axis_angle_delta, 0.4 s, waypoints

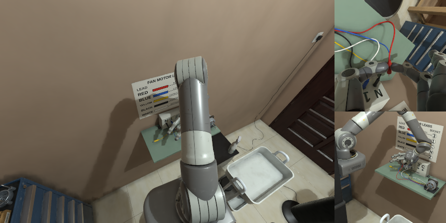R 482 -130 95, -17 56 -81, -53 64 56, 4, tips 0 -16 157, 30 99 174, 0 11 159, -30 100 173. Base. Camera 14 128 858, 64 -24 -73, -35 -94 0

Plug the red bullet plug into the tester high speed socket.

position: 3.3 -5.3 -1.5; rotation: 0.45 0.43 -0.79 24.7; gripper: 0.0; thumb: 0.0 1.1 -0.7; middle: 0.0 -1.9 -1.1
base: 0.0 0.0 0.0
